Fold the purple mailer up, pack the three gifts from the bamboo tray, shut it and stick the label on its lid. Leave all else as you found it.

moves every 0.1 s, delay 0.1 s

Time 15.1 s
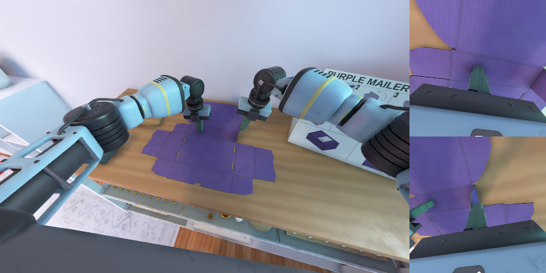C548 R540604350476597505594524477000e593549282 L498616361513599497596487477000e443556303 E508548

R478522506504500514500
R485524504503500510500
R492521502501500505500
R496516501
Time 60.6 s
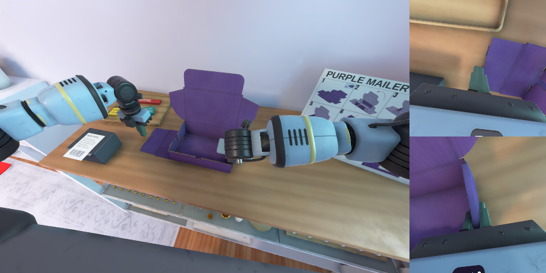C548 R532615328514585551596500473009e596545281 L435612350500600500597500475000e390550288 E508548

L498512502
L498521503500500500500
L503517501
L508506499
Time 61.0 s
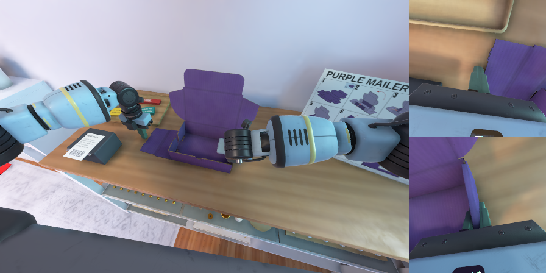C548 R532615328514585551596500473009e596545281 L435617350500600500597500475000e391552288 E508548

L509502498
L505500499
L503496500
L504490500
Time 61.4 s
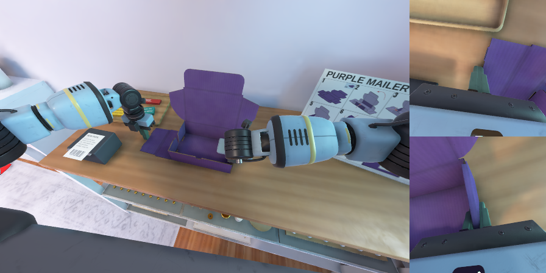C548 R532615328514585551596500473009e596545281 L437617350500600501597501475000e391552288 E508548

L505485500
L507483499
L511483498
L514484497
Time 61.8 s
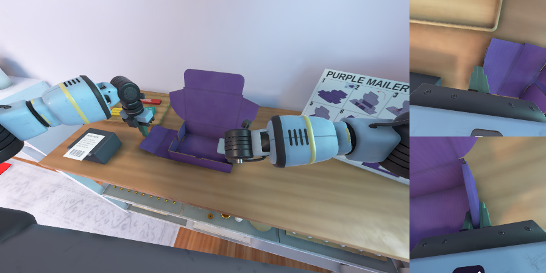C548 R532615328514585551596500473009e596545281 L438611349499600501597501475000e391550288 E508548

L519485496e505491504
L523486495
L528489494
L531494493
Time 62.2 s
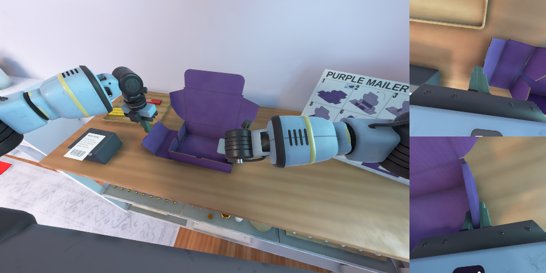C548 R533615328514585551596500473009e596545282 L446602348499600501597501476000e394546291 E508548

L533500493
L531501493
L529507493
L526514494
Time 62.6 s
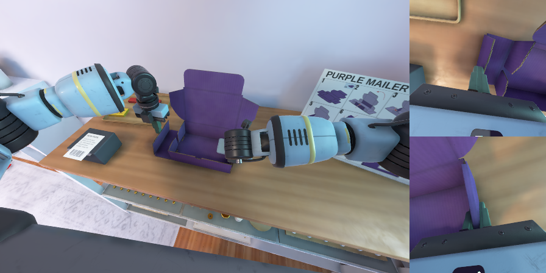C548 R532615328514585551596500473009e596545281 L459603344500600500597500475000e400547294 E508548

L522521495e513508506
L517524496e510508504
L509523499e506509502
L503517500500500499540e502507500
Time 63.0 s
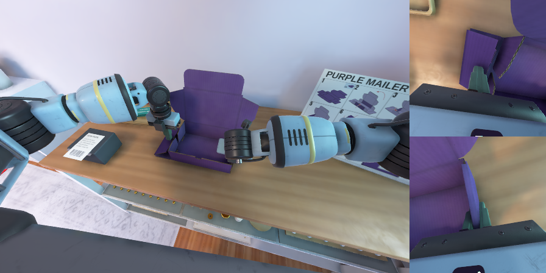C548 R532615328514585551596500473009e596545281 L466612342500600500597500475000e405551296 E508548

L499497501
L499476501499500498500
L501465501499500497500
L500464502499500496540
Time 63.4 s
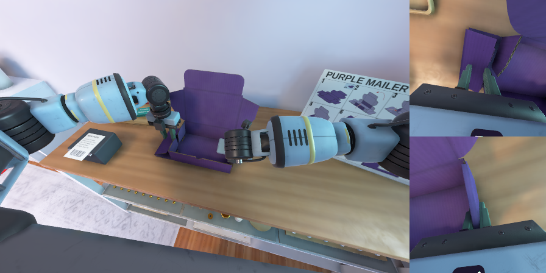C548 R532615328514585551596500473009e596545281 L466607342502600500597498475035e404550296 E508548

L495465502498500493540
L491468503497500491540
L492481503498500493540
L497494502499500497527
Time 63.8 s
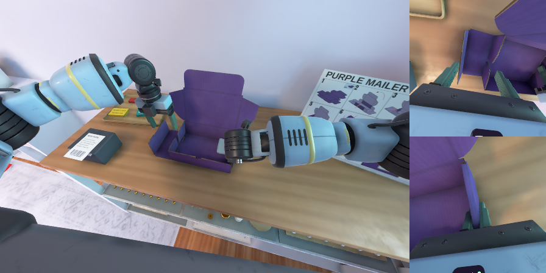C548 R532615328514585551596500473009e596545281 L464592343514599497596486475097e399545294 E508548

hold
hold
hold
hold
L500501502
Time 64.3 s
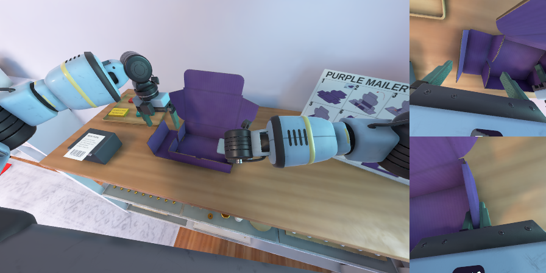C548 R532615328514585551596500473009e596545281 L463592343514599497596486475110e399545293 E508548

hold
hold
hold
L500518501500500501500e500503500
L501534500
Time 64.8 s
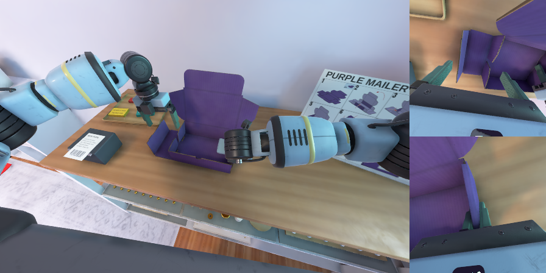C548 R532615328514585551596500473009e596545281 L463592343514599497596486475110e399545294 E508548

L508538498500500501500
L516533497500500502500
L513531497
L505530499501499502500
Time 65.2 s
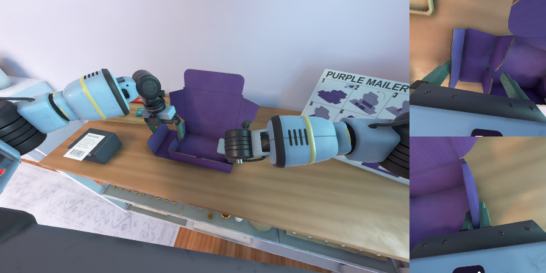C548 R532615328514585551596500473009e596545281 L468607342511599497596488475110e402552295 E508548

L501525500
L502517500501500501500
L506509499500500501500
L510504499e508499504
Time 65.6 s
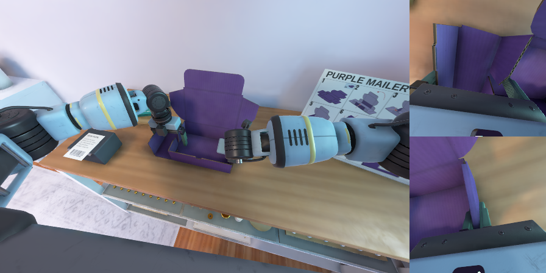C548 R532615328514585551596500473009e596545281 L468616341509600498597491476110e403555295 E508548

L510503499e506498503
L510500498
L509491498498501493500
L509480498497501489500
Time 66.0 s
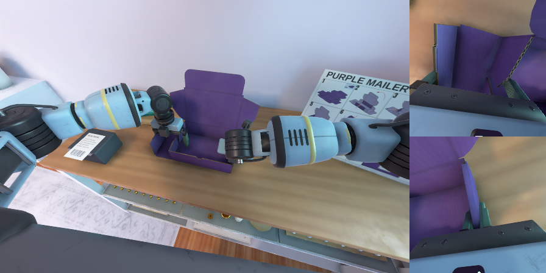C548 R533615328514585551596500473009e597545281 L470616341507600498597493476110e405554296 E508548

L511475498497500488500
L513475497497500489500
L514478497497501490500
L513486497498501492500
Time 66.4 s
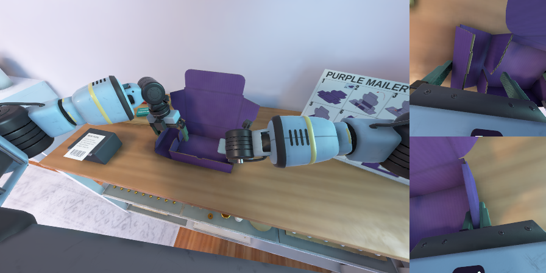C548 R533615328514585551596500473009e597545281 L472606341520598495595480477110e402552294 E508548

L502509500500500498500
L493529502501500504500
L498528501501501504500
L508512498500500499500e504502502
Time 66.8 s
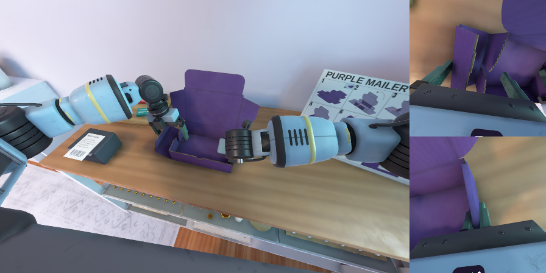C548 R533615328514585551596500473009e596545281 L470609341518598496595481476110e401553294 E508548

L515494497498500494500
L519482495497501490500
L524477493497501487500
L528477492496500486500
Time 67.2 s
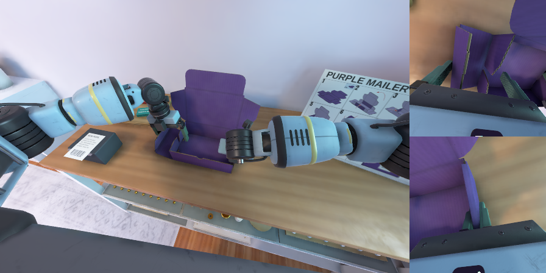C548 R534615328514585550596500473009e597545281 L471608341520598495595480476110e402552295 E508548

L532481491496501485500
L533486491495501484500
L528494492494501481500
L519501495493501478482
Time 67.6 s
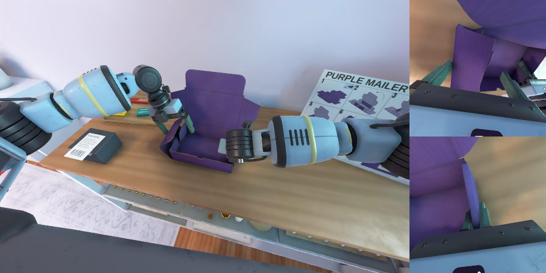C548 R533615328514585550596500473009e597545282 L480596339533594493591466477110e402551295 E508548

L506507498493501474500
L498510501493500473500
L496512502494500480500
hold
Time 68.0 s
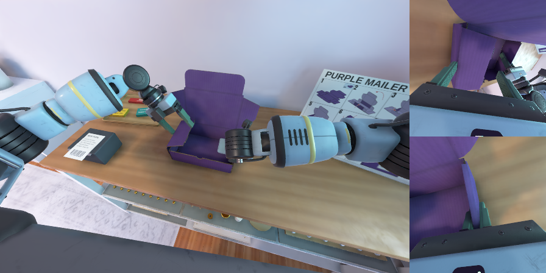C548 R533615328514585550596500473009e596545282 L482591339558580486577440480090e397557291 E508548

hold
hold
hold
hold
